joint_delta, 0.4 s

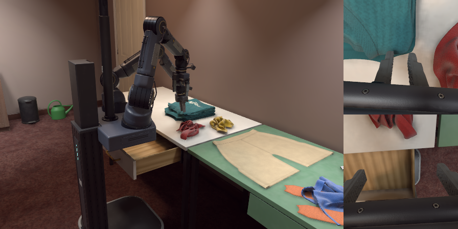R joints -55 30 -34 103 -2 60 23, 404 -58 1082, 0 0 -100, 3 -100 0, 110. L joints -25 65 -38 81 24 34 -17, 593 160 872, 17 -1 -98, -8 -100 0, 22. Torso joints 588. Base. Camera -519 -1323 1491, 53 78 -33, 83 -56 2

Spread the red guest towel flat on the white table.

L482475491519493510505500
